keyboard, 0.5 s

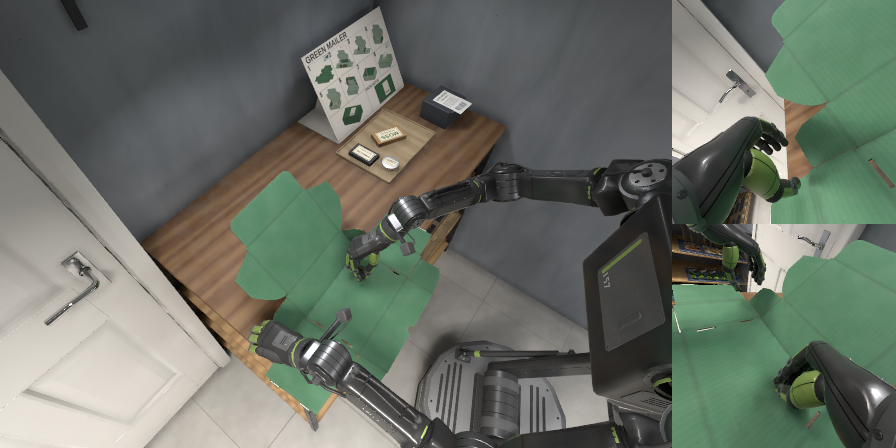R 69 892 463, -2 96 -30, -100 -2 -1, 0, tips 14 42 124, 21 51 126, 4 49 123, -12 46 118, -27 53 109. L -137 865 278, -24 96 13, 83 27 -48, 49, tips 15 -15 124, 21 -79 125, 4 -79 125, -13 -80 122, -28 -82 109. Base. Camera 1770, 0 82 58, 100 0 0

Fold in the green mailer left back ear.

R> f1 thumb 0 -1 0 L> d34 f8 w11
